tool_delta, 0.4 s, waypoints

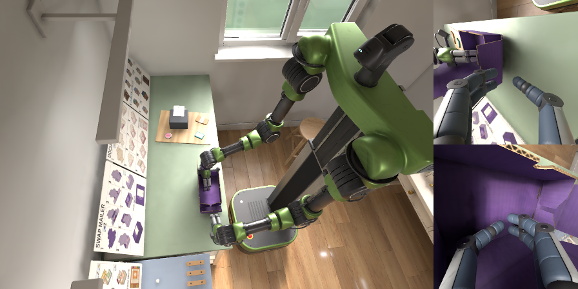R 23 1365 544, 5 83 -56, 26 -56 -79, 4, tips 0 -10 144, 12 11 147, -12 11 147. L 65 1304 337, -21 68 71, 0 72 -69, 25, tips 0 20 144, 12 -22 146, -12 -21 146. Base. Camera 1387, 5 85 52, 100 -6 0

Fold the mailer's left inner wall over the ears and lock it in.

R503493508501501500535t500465506i500500500m500500500 L506485558504500499499t500502501i500501501m500501501 B500500500
